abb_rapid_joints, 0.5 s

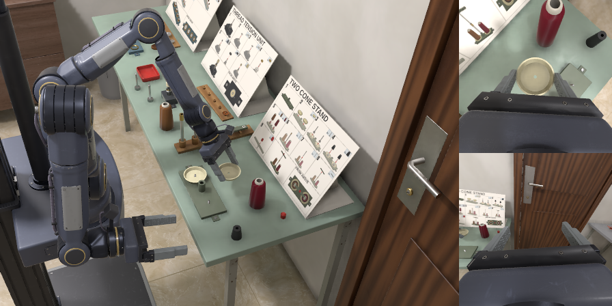R joints 105 4 0 140 83 91 2, 226 -447 361, 99 -13 -11, -10 -97 24, 110. L joints -13 64 1 95 54 0 83, 538 -34 82, 33 -42 -85, -79 -61 -1, 78. Torso joints 574. Base. Camera 15 -1174 1302, 31 67 -67, 92 -39 4
T_ROB_R: MoveAbsJ [105.4,3.7,-0.1,140.3,83.0,91.0,1.8], vmax, fine, tool0;
T_ROB_R: g_MoveTo 110.0;
T_ROB_L: MoveAbsJ [-12.7,64.4,1.2,95.0,54.0,0.4,83.2], vmax, fine, tool0;
T_ROB_L: g_MoveTo 78.0;
Set_torso [573.9];
Set_base [0.0,0.0,0.0];

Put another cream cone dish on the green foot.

T_ROB_R: MoveAbsJ [105.3,3.7,-0.1,140.3,83.1,90.8,1.8], vmax, fine, tool0;
T_ROB_L: MoveAbsJ [3.0,63.1,18.3,111.6,42.4,-13.6,78.1], vmax, fine, tool0;
T_ROB_L: g_MoveTo 71.6;
Set_base [0.1,-0.2,0.0];
